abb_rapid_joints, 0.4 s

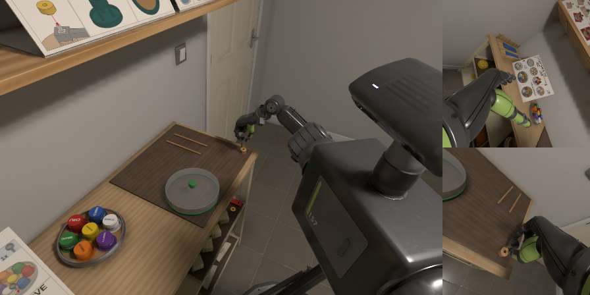R joints -47 20 85 119 63 -80 -9, 88 -605 99, 1 0 -100, 79 -61 1, 11, tips 15 29 124, 16 66 125, 7 44 67, -9 40 59, -21 39 54. L joints -1 28 45 134 79 -79 80, 390 305 300, 45 -89 -9, -84 -45 30, 96, tips 15 12 123, 21 -106 124, 4 -106 125, -13 -107 122, -28 -104 102. Torso joints 473. Base. Camera 404 241 795, -19 -74 -64, -98 21 4
T_ROB_R: MoveAbsJ [-46.9,19.8,84.7,119.1,63.0,-80.1,-8.6], vmax, fine, tool0;
T_ROB_R: g_MoveTo 11.4;
T_ROB_R: Set_thumb [15.1,28.6,124.2];
T_ROB_R: Set_index [15.9,66.3,125.2];
T_ROB_R: Set_middle [6.5,43.7,66.8];
T_ROB_R: Set_ring [-9.4,40.1,59.4];
T_ROB_R: Set_little [-20.7,39.5,54.1];
T_ROB_L: MoveAbsJ [-1.3,28.0,44.8,134.2,79.0,-79.2,80.5], vmax, fine, tool0;
T_ROB_L: g_MoveTo 96.0;
T_ROB_L: Set_thumb [15.0,12.0,123.1];
T_ROB_L: Set_index [21.1,-105.6,124.2];
T_ROB_L: Set_middle [4.0,-106.2,125.3];
T_ROB_L: Set_ring [-12.6,-106.9,121.5];
T_ROB_L: Set_little [-28.2,-104.4,102.2];
Set_torso [473.2];
Set_base [0.0,0.0,0.0];

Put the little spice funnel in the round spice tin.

T_ROB_R: MoveAbsJ [-44.2,28.0,76.3,123.6,64.1,-81.7,-6.0], vmax, fine, tool0;
T_ROB_R: g_MoveTo 0.0;
T_ROB_R: Set_thumb [16.1,40.2,121.5];
T_ROB_R: Set_index [17.1,55.1,122.3];
T_ROB_R: Set_middle [6.5,44.2,63.5];
T_ROB_R: Set_ring [-9.9,40.7,57.6];
T_ROB_R: Set_little [-20.5,39.4,52.6];
